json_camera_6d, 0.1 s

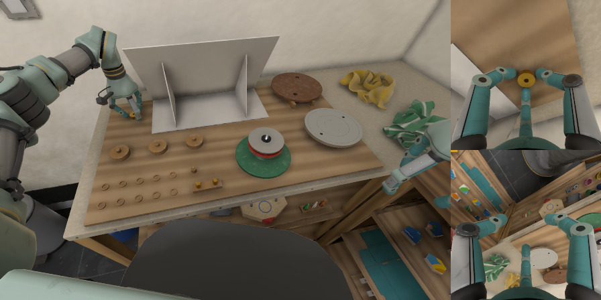R 334 59 350, 0 64 77, -66 -58 48, 72, tips 0 -43 146, 38 22 146, -38 22 146. L -333 -134 718, 0 64 77, -98 16 -13, 40, tips 0 28 147, 24 -14 147, -24 -14 147. Base. Head 8 50. Camera 1356, 0 -64 -77
{"right": {"position": [0.334, 0.059, 0.350], "rotation": [-0.755, 0.506, -0.417, -0.655, -0.579, 0.485], "gripper": 0.072, "thumb": [0.000, -0.043, 0.146], "index": [0.038, 0.022, 0.146], "middle": [-0.038, 0.022, 0.146]}, "left": {"position": [-0.333, -0.134, 0.718], "rotation": [0.210, 0.752, -0.625, -0.978, 0.162, -0.135], "gripper": 0.040, "thumb": [0.000, 0.028, 0.147], "index": [0.024, -0.014, 0.147], "middle": [-0.024, -0.014, 0.147]}, "base": [0.000, 0.000, 0.000], "head": [0.140, 0.874]}

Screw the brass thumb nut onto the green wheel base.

{"right": {"position": [0.335, 0.059, 0.350], "rotation": [-0.756, 0.506, -0.417, -0.655, -0.580, 0.484], "gripper": 0.072, "thumb": [0.000, -0.044, 0.146], "index": [0.038, 0.022, 0.146], "middle": [-0.038, 0.022, 0.146]}, "left": {"position": [-0.333, -0.134, 0.720], "rotation": [0.211, 0.753, -0.624, -0.977, 0.163, -0.135], "gripper": 0.040, "thumb": [0.000, 0.028, 0.147], "index": [0.024, -0.014, 0.147], "middle": [-0.024, -0.014, 0.147]}, "base": [0.000, 0.000, 0.000], "head": [0.139, 0.874]}
